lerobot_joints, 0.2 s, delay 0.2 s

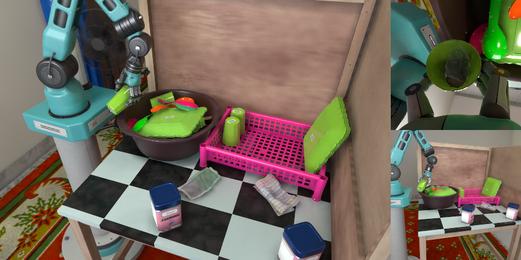R joints -20 19 135 3 48 29, 249 71 219, -35 -16 -92, 93 -21 -32, 60, tips 0 -40 122, 19 35 123, 0 35 123, -19 32 123. Camera 899 -741 775, -32 75 -58, 92 39 -1
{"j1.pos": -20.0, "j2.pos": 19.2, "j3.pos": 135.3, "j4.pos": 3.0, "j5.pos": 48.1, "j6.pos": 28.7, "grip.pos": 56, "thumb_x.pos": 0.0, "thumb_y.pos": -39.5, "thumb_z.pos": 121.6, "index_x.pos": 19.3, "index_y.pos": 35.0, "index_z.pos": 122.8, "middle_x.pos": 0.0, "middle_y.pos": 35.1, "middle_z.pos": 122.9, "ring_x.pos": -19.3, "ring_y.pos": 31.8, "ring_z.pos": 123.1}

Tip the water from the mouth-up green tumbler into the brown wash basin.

{"j1.pos": -23.7, "j2.pos": 22.2, "j3.pos": 133.3, "j4.pos": 6.6, "j5.pos": 51.0, "j6.pos": 30.9, "grip.pos": 42, "thumb_x.pos": 0.0, "thumb_y.pos": -21.9, "thumb_z.pos": 119.8, "index_x.pos": 19.3, "index_y.pos": 26.1, "index_z.pos": 122.0, "middle_x.pos": 0.0, "middle_y.pos": 26.4, "middle_z.pos": 122.1, "ring_x.pos": -19.3, "ring_y.pos": 21.5, "ring_z.pos": 121.3}
